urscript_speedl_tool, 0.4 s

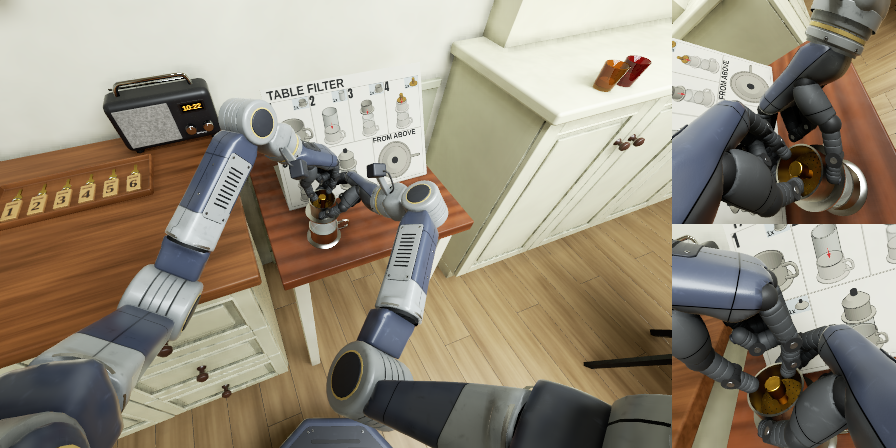R -27 510 469, -82 57 -4, -5 0 100, 53, tips 15 11 124, 24 79 125, 7 80 125, -10 43 56, -22 42 51. L -31 479 469, 0 100 0, -83 0 -55, 11, tips 16 -29 124, 16 -66 126, 6 -44 74, -10 -41 65, -21 -39 59. Base. Camera 631, 0 78 62, 100 0 0

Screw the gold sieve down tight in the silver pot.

speedl(in_tool([0.000, 0.000, 0.000, 0.00, 0.00, 0.00]), a=5) # right
rq_move(81) # right
set_thumb([0.001, -0.036, 0.000]) # right
set_index([0.000, 0.029, 0.001]) # right
set_middle([0.000, 0.030, 0.002]) # right
set_ring([0.000, -0.003, 0.005]) # right
set_little([0.000, 0.000, 0.000]) # right
speedl(in_tool([-0.014, 0.069, -0.074, 0.21, 0.28, -0.50]), a=5) # left
rq_move(227) # left
set_thumb([0.000, 0.000, 0.000]) # left
set_index([0.000, 0.000, 0.000]) # left
set_middle([0.000, 0.000, 0.000]) # left
set_ring([0.000, 0.000, 0.000]) # left
set_little([0.000, 0.000, 0.000]) # left
set_base([0.000, 0.000, 0.000])
